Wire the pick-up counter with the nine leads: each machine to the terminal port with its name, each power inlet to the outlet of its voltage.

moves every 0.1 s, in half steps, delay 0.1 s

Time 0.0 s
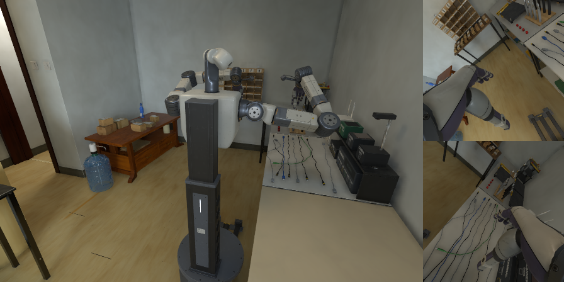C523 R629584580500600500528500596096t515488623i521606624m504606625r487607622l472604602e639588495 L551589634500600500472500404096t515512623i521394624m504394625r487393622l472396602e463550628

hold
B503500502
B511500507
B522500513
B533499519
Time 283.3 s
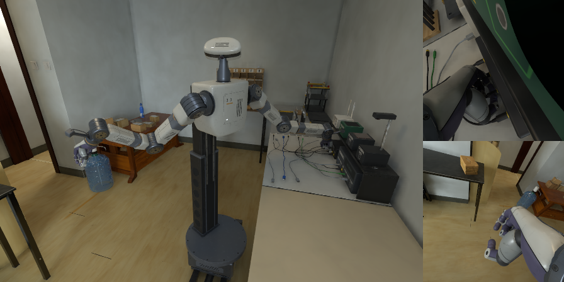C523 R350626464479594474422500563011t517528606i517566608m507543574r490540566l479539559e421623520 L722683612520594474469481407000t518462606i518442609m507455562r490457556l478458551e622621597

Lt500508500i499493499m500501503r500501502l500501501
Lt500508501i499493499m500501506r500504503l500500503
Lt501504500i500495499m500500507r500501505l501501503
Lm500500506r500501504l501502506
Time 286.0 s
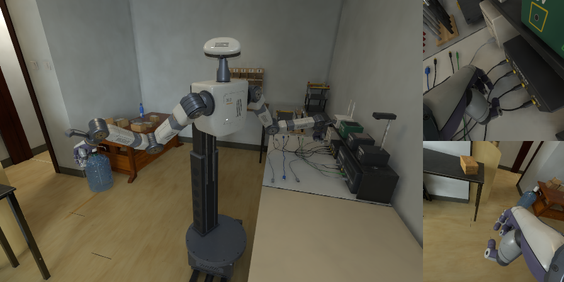C523 R350626464479594474422500563011t517528606i517566608m507543574r490540566l479539559e421623520 L707668616520594474469481407016t518475612i516430616m506456574r490460566l479461560e606629609

Lt498533507i500473505
Lt497520500i501484498
Lt498510498
Lt499504499i500497499
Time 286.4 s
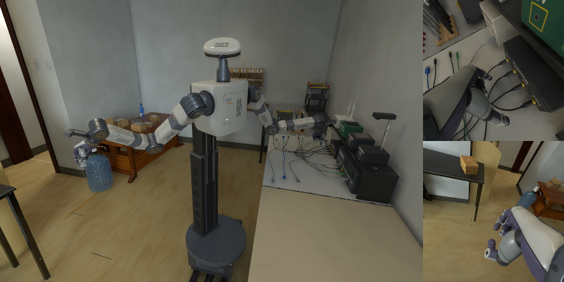C523 R350626464479594474422500563011t517528606i517566608m507543574r490540566l479539559e421623520 L707668616520594474469481407068t516510623i515397624m506456574r490460566l479461560e606629609

hold
hold
hold
L485500489500506498500t500487502i500512502
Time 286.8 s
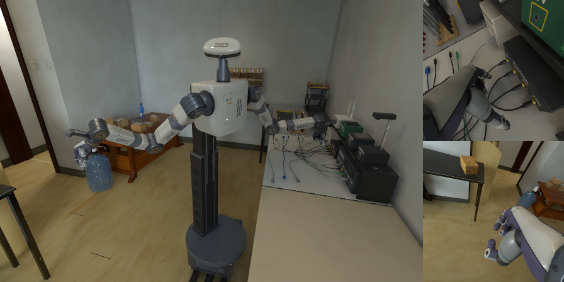C523 R350626464479594474422500563011t517528606i517566608m507543574r490540566l479539559e421623520 L707668616520594474469481407072t515512623i515394624m506456574r490460566l479461560e606629609

L469502476501514496500t500483502i500518502
L445504460501526494500t500485501i500516501e435528521
L430504447500534492500t500489500i500511500e418530527
L420504441498538490500t500489500i500511500e408530527
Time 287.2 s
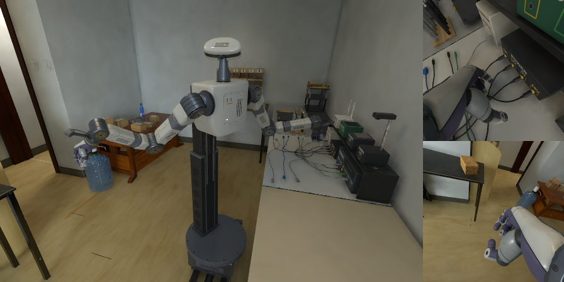C523 R350626464479594474422500563011t517528606i517566608m507543574r490540566l479539559e421623520 L699669610520594472457483411046t516496625i515412625m506456574r490460566l479461560e594634612

L420504439498538490500t500487500i500512500e407526523
L420504439498538490500t500489500i500512500e410518520
L420504439496538491500t500491500i500511500e412510520
L420504439496538491500t500491500i500505500e417504521
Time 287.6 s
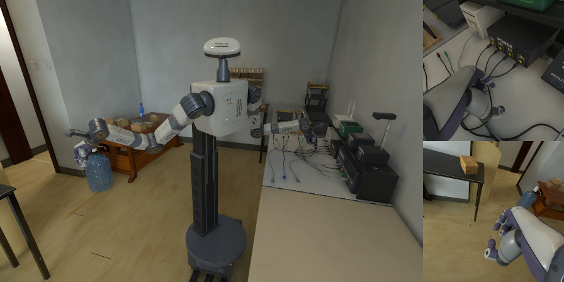C523 R350626464479594474422500563011t517528606i517566608m507543574r490540566l479539559e421623520 L685669599519592467436486424028t515483625i515425626m506456574r490460566l479461560e580638615

L420504439494538491500t500497499i500506499e421498522
L422504438494538493500t502476493i504526491m500500498r500499498l500500498e423492522
L422504438494538493500t500492498i501509498m500500499r499500500l500500499e427486523
L422504440494538493500t502476492i503520492m500500498r500500498l500500498
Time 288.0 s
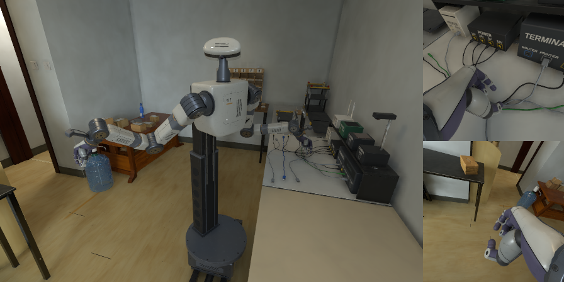C523 R350626464479594474422500563011t517528606i517566608m507543574r490540566l479539559e421623520 L668670586515590460418489444010t516472623i516438624m507456574r490460565l479461559e563638620

L420506439493540493500t499511503i497485504m500500501r500500501l500500501
L422504438490538492500
L422504438491538494500r500500502
L422504438491538494500
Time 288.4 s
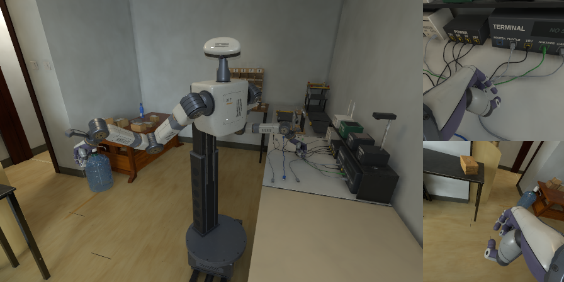C523 R350626464479594474422500563011t517528606i517566608m507543574r490540566l479539559e421623520 L652671573508588453405492469007t516469623i516438624m507456574r490460565l479461559e550634624

L422504440491538494500i500498501
L422506440491538496500e479462539
L422506438491538496500
L422504436489540496500
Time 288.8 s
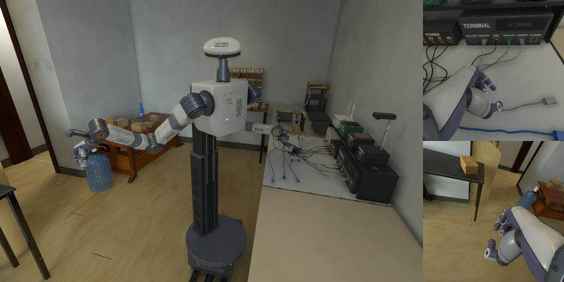C523 R350626464479594474422500563011t517528606i517566608m507543574r490540566l479539559e421623520 L636671560498585447400495495016t515475624i515432625m507456574r490460566l479461560e542627630

L424504438489538498500
L424504440489538498500
L427504442489538498500
L439504453492530500500
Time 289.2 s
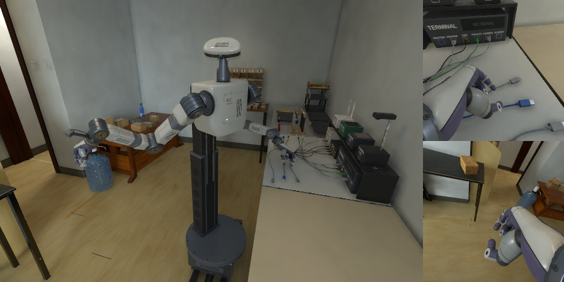C523 R350626464479594474422500563011t517528606i517566608m507543574r490540566l479539559e421623520 L619672547485581444403498523016t515475624i515432626m507456574r490460566l479461560e543621637

L458502466494522501500
L478500482
hold
hold
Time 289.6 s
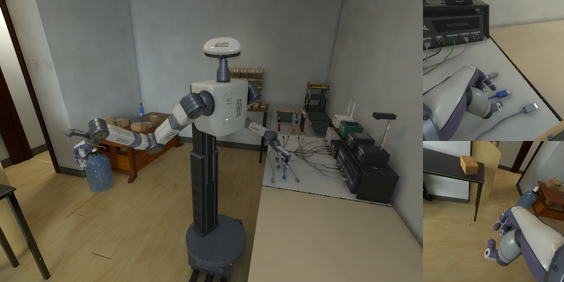C523 R350626464479594474422500563011t517528606i517566608m507543574r490540566l479539559e421623520 L610672540476579443408500538016t515475624i515432626m507456574r490460566l479461560e548619640

hold
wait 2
L502502500
hold
L502500500
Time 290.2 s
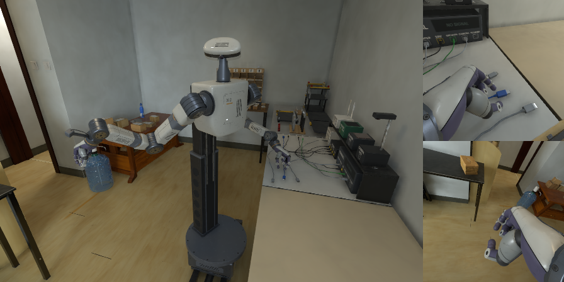C523 R350626464479594474422500563011t517528606i517566608m507543574r490540566l479539559e421623520 L610673540476579443408499538016t515475624i515432626m507456574r490460566l479461560e548619640

hold
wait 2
L504510489t500496500i500504499
L508522478500500498500t500488498i501512497m500500498r500500498l500500498
L512534469t500495499i500506499m499500500r500500499l500500499
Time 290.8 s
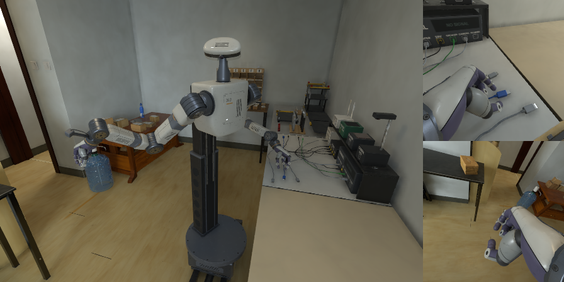C523 R350626464479594474422500563011t517528606i517566608m507543574r490540566l479539559e421623520 L610673539476579443408500538015t515474624i515433625m507456574r490460566l479461560e549619639

L512540467t500503501i500497501m500500501r500500501l500500501
L509534476500498500500r500500501l500500501
L504526489
L500518498
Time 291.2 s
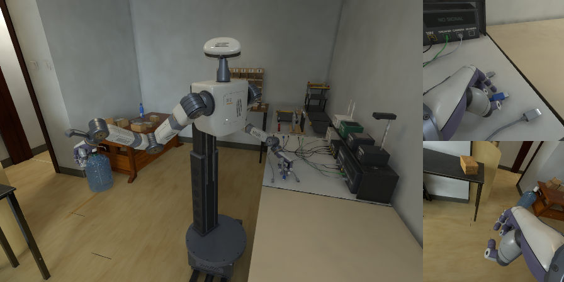C523 R350626464479594474422500563011t517528606i517566608m507543574r490540566l479539559e421623520 L613680533477579443408500538011t515472624i516435625m506456574r490460566l478461560e550627633

L500514500i499499500
hold
hold
L500500500
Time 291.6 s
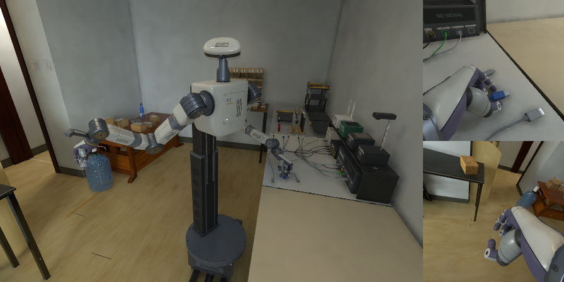C523 R350626464479594474422500563011t517528606i517566608m507543574r490540566l479539559e421623520 L613683533477579443407500538014t515473625i515433625m507456575r490460566l478461560e550627632

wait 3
Lt500493500i501505500
hold
Lt500493500i501505500
Lt500495499i500505500
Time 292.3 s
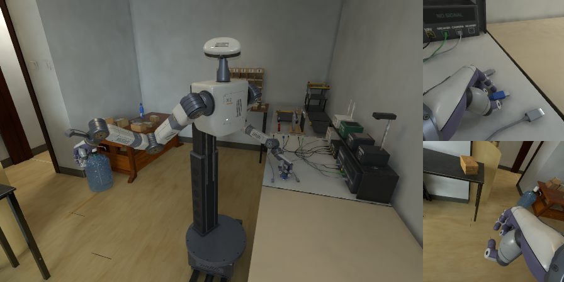C523 R350626464479594474422500563011t517528606i517566608m507543574r490540566l479539559e421623520 L613683533477579443407500538007t515469625i516437626m507456575r490460566l478461560e550627632

Lt500494498i500505499
Lt501484494i502516494m500500497r500499498l501500498
Lt503474489i505525488r500500497
Lt503471487i505528486m500500497r500500497l501500497
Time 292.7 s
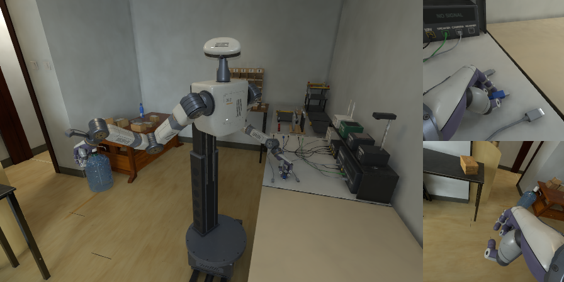C523 R350626464479594474422500563011t517528606i517566608m507543574r490540566l479539559e421623520 L613683533477579443407500538004t515466624i515439626m507456574r490460565l479461559e550627632

Li505527487m500500497r500500497
L500498500m500500497r500500497l500500498
L500492500m500500497r500500497l500500498
L500484500t504472488m500500497r500500497l500500498
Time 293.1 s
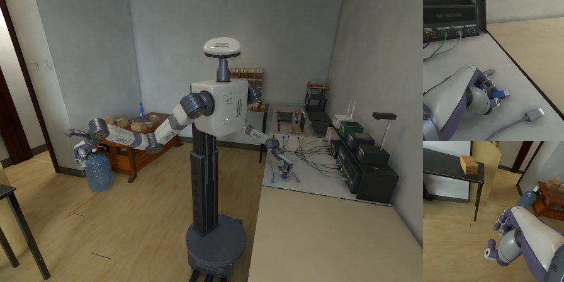C523 R350626464479594474422500563011t517528606i517566608m507543574r490540566l479539559e421623520 L613683533477579443407500538002t514465624i517440625m507456570r490460562l479461556e550627632

L500476500
L500470500m500500497r500499497l500499498
L498472500
L498482500t506472488m500500497l500499498
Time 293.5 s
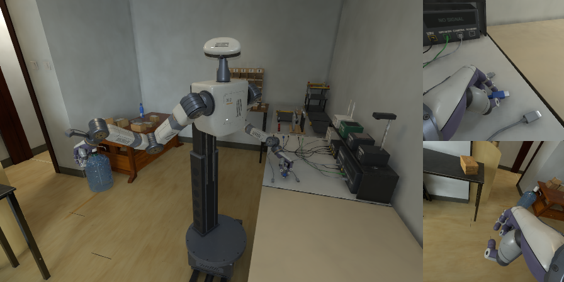C523 R350626464479594474422500563011t517528606i517566608m507543574r490540566l479539559e421623520 L613678533477579443407500538002t514465624i517440625m507456566r491459558l479460553e549626633

Lr499499499
hold
Lm500499499r499499499l500499499
hold
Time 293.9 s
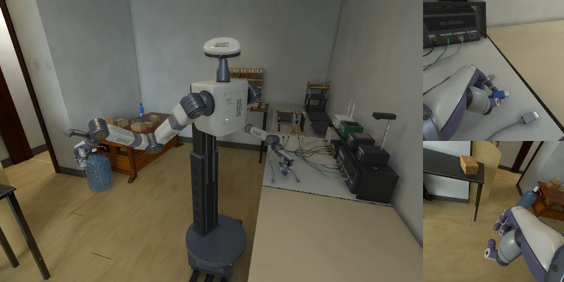C523 R350626464479594474422500563011t517528606i517566608m507543574r490540566l479539559e421623520 L612676533477579443407500538002t515465624i517440625m507456563r490458557l478459552e549626633

L507498503500496500500
L517492511500490500500
L529484521500480500500
L543478530500470500500
L552476534500462500500
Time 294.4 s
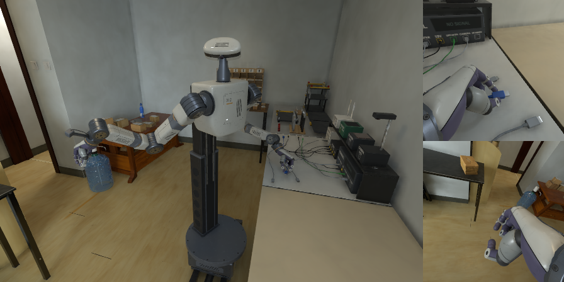C523 R350626464479594474422500563011t517528606i517566608m507543574r490540566l479539559e421623520 L617674536483579441404500528003t515465624i517440625m507455563r490458556l478458551e544628630

L554474536500460500500e461520461
L552478536502460500500t507472487r500499500e480516471
L554484534502460500500e491516477
L553490530500460500500e497518474
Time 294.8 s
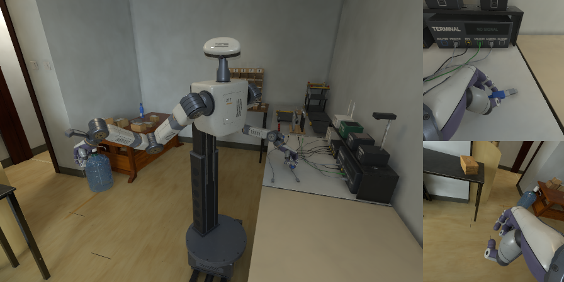C523 R349626464479594474422500563011t517528606i517566608m507543574r490540566l479539559e421623520 L627670542497579439400500504003t515465624i517440625m507455563r490458556l478458551e539631625

L551492528500460500500e500520471
L551492528500460500500t503472488e506520470
L551494528500460500500e513522473
L551494528500460500500e521522475
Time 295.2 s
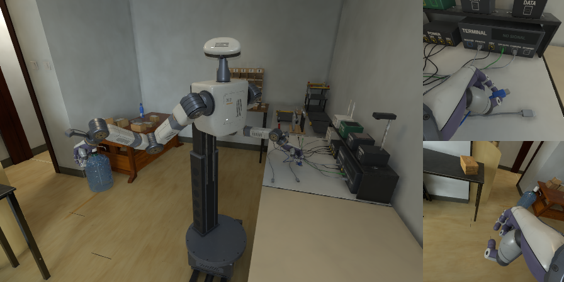C523 R350626464479594474422500563011t517528606i517566608m507543574r490540566l479539559e421623520 L640668549517579441404500473003t519465624i517440625m507455563r490457556l478458551e540636618

L550494526502460500500e528522478
L550492526502460500500e537520480
L552492526500460500500e543518483
L553494528500460500500e548516484
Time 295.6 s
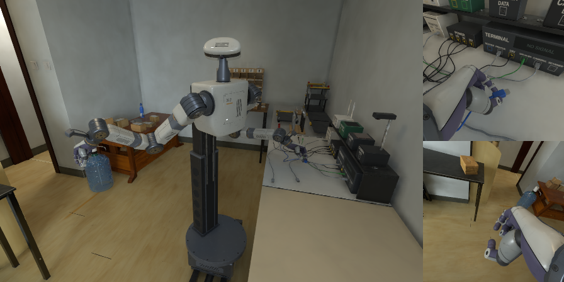C523 R350626464479594474422500563011t517528606i517566608m507543574r490540566l479539559e421623520 L651666555533579448415500447003t519465624i517440625m507455563r490457556l478458551e547640614

L551498528500460500500e546518476
L551502530500460500500t501472488e550518477
L551504530502458500500e548520468
L551504530502460500500e541522453
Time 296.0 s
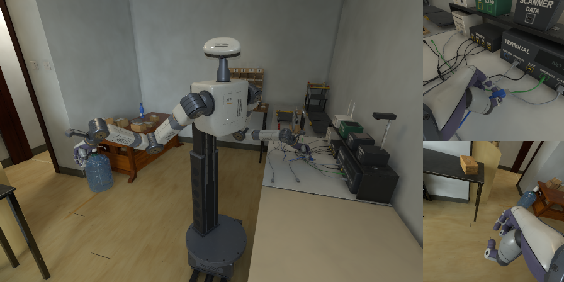C523 R350626464479594474422500563011t517528606i517566608m507543574r490540566l479539559e421623520 L660666561544579457431500428003t518465624i517440625m507455563r490457556l478458551e554642611

L551504530500460500500e537524441
L552506532500460500500e540522439
L551504530500458500500e547516439
L551506530500460500500
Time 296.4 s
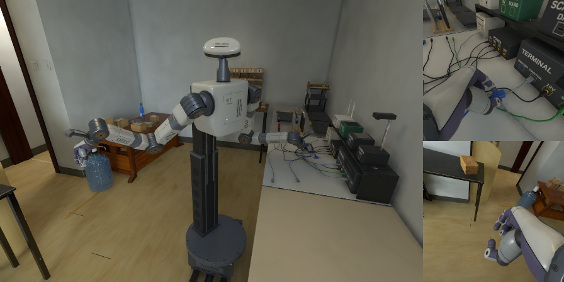C523 R350626464479594474422500563011t517528606i517566608m507543574r490540566l479539559e421623520 L673667569556579474458500409003t517465624i517440625m507455563r490457556l478458551e565647598

L557508531502462500500
L565518528502472500500
L578526523500482500500
L579534516
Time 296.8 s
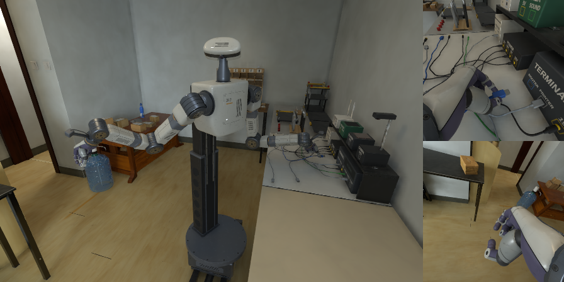C523 R350626464479594474422500563011t517528606i517566608m507543574r490540566l479539559e421623520 L685670575560579488480500402003t517465624i517440625m507455563r490457556l478458551e578648588

L576534503500498500500e564486485
L564528493
L549516488
L534508489
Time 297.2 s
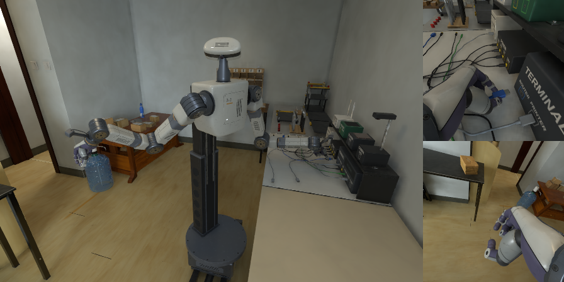C523 R350626464479594474422500563011t517528606i517566608m507543574r490540566l479539559e421623520 L699676576560579489482500402003t517465624i517440625m507455563r490457556l478458551e587646586

L523502491500500500500
L513500495
hold
hold
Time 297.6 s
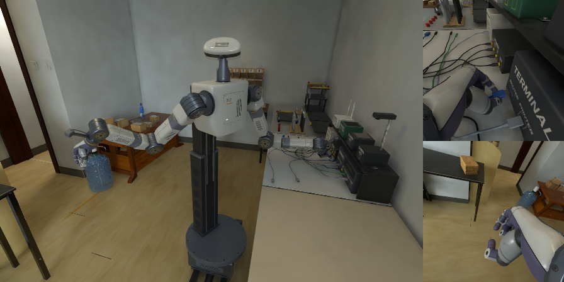C523 R350626464479594474422500563011t517528606i517566608m507543574r490540566l479539559e421623520 L704677575560579489482500402003t517465624i517440625m507455563r490457556l478458551e592644583

hold
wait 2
L498500498
hold
hold
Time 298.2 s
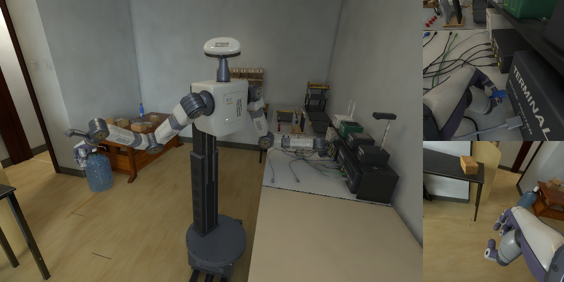C523 R350626464479594474422500563011t517528606i517566608m507543574r490540566l479539559e421623520 L704677574560579489482500402003t517465624i517440625m507455563r490457556l478458551e592644583

hold
L500502502500508498500
L503502504500518498500
L503500505500524498500t501472488i504528487
L503500504500522498500
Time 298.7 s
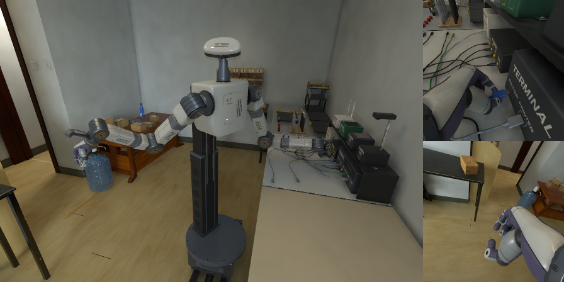C523 R350626464479594474422500563011t517528606i517566608m507543574r490540566l479539559e421623520 L704677574560579486476500403003t517465624i517440625m507455563r490457556l478458551e591644585

L501500504500514498500
hold
L500500500
hold
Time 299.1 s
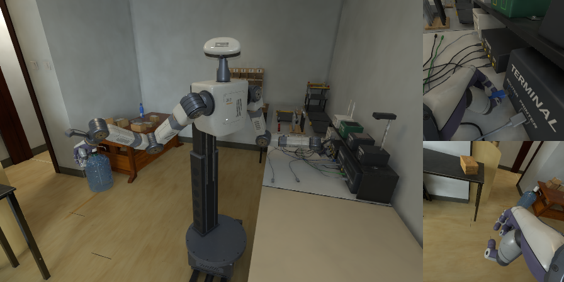C523 R350626464479594474422500563011t517528606i517566608m507543574r490540566l479539559e421623520 L705677575559578479466500406003t516465624i516440625m507455563r490457556l478458551e589644590

hold
L502500500500502500500
L504500499500504500500
L508500498
L510500498
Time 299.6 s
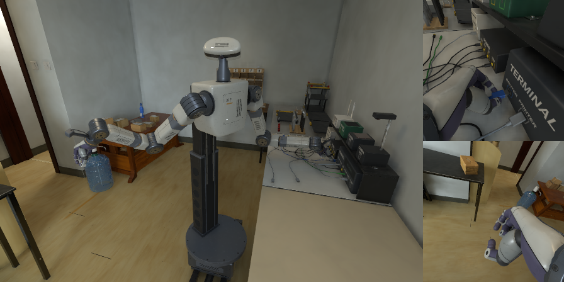C523 R350626464479594474422500563011t517528606i517566608m507543574r490540566l479539559e421623520 L705677575559578478465500406003t516465624i516440625m507455563r490457556l478458551e589644590

L509498496
L509498496
L509500496
hold
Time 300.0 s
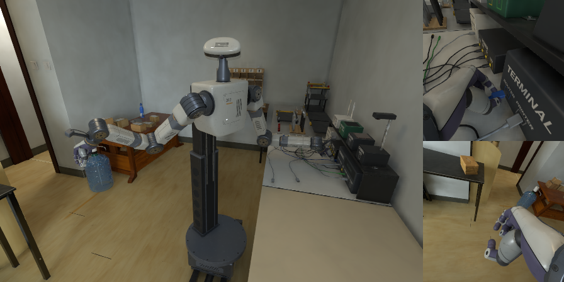C523 R349626464479594474422500563011t517528606i517566608m507543574r490540566l479539559e421623520 L707677574559578478465500406003t515465624i516440625m507455563r490457556l478458551e591644589

hold
hold
L504498497500498500500t504466483i507535481
L503498495500496500500t505464482i508536479
L505500493500492500500t505464481i508537479
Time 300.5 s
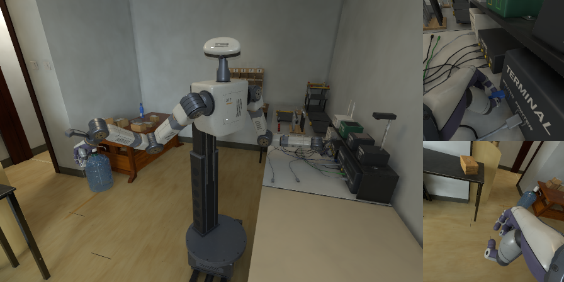C523 R349626464479594474422500563011t517528606i517566608m507543574r490540566l479539559e421623520 L707677574559578479466500406002t515465624i516440625m507455563r490457556l478458551e592643588

L507500493500490500500
L509500492500490500500
L509500492500492500500
hold
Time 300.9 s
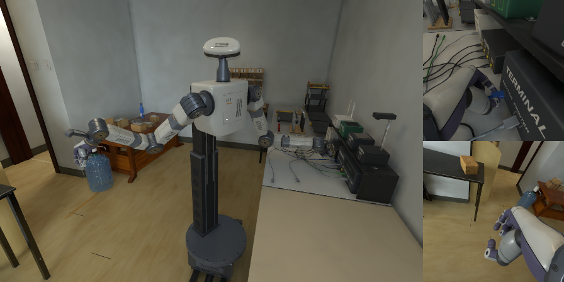C523 R349626464479594474422500563011t517528606i517566608m507543574r490540566l479539559e421623520 L708677574560578483472501404002t514464624i516439625m507455563r490457556l478458551e594643585

L507502494498498498500
hold
hold
hold
